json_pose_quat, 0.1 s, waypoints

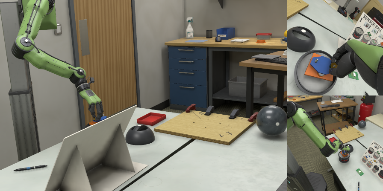R 268 -501 882, 0 0 -100, 50 -87 0, 16, tips 17 30 124, 24 60 125, 7 61 125, -10 42 56. Base. Camera 133 -2298 1446, 20 95 -25, 97 -22 -5
{"arm": {"position": [0.268, -0.501, 0.882], "rotation": [0.002, 0.966, 0.259, 0.001], "gripper": 0.016, "thumb": [0.017, 0.030, 0.124], "index": [0.024, 0.060, 0.125], "middle": [0.007, 0.061, 0.125], "ring": [-0.010, 0.042, 0.056]}, "base": [0.000, 0.000, 0.000]}

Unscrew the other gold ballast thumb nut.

{"arm": {"position": [0.268, -0.502, 0.883], "rotation": [0.014, 0.885, 0.465, -0.006], "gripper": 0.001, "thumb": [0.017, 0.051, 0.117], "index": [0.023, 0.055, 0.122], "middle": [0.006, 0.052, 0.121]}}
